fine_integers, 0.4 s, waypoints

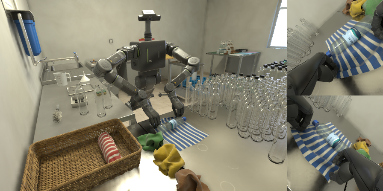R 410 -274 15, 3 4 -100, 98 18 3, 31, tips 15 22 124, 21 68 126, 4 68 125, -13 68 122, -28 71 109. L 425 -77 14, 3 0 -100, -100 5 -3, 0, tips 14 -50 120, 19 -56 125, 3 -54 124, -13 -51 122, -28 -52 110. Base. Camera 1121 -832 604, -77 52 -38, 57 82 -4
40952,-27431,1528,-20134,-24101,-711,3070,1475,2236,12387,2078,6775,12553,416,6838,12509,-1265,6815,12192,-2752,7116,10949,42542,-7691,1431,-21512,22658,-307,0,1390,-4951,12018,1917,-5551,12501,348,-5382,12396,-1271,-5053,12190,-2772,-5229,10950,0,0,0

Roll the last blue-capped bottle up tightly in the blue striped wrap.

41179,-27462,1115,-20177,-24137,-785,0,1618,3735,12080,2082,5867,12301,418,6360,12419,-1266,6422,12198,-2755,6633,10952,42509,-7613,1112,-21543,22668,-213,0,1874,-6714,11100,1951,-3908,11791,455,-4865,12178,-1271,-5045,12191,-2765,-5224,10951,6,1,2
